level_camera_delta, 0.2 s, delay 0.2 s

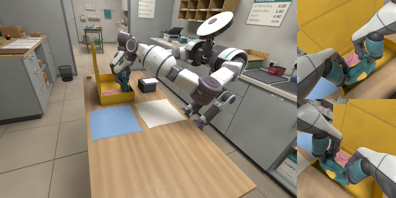R -166 390 957, 31 95 -1, -82 26 -52, 0, tips 21 52 152, 29 71 155, 4 67 153. L -130 392 863, 21 95 23, 93 -26 24, 4, tips 22 -46 153, 31 -71 154, 5 -70 154. Base. Camera 525, 4 52 86, 100 -7 0

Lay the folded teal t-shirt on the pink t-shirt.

R491509497501500498500t505532484i499473488m502489494 L491509495500500498496t501478492i499515494m500506497 B500500500
